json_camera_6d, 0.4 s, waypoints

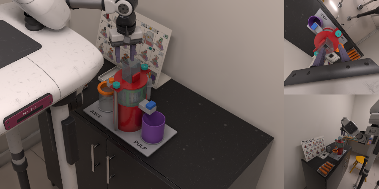R -63 -134 1528, -5 75 66, -95 16 -26, 42. Base. Camera 1267, 5 -75 -66
{"arm": {"position": [-0.063, -0.134, 1.528], "rotation": [0.300, 0.641, -0.707, -0.953, 0.161, -0.258], "gripper": 0.042}, "base": [0.000, 0.000, 0.000]}

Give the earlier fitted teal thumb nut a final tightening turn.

{"arm": {"position": [-0.027, -0.160, 1.559], "rotation": [0.886, 0.336, -0.321, -0.462, 0.568, -0.681], "gripper": 0.042}, "base": [0.000, 0.000, 0.000]}
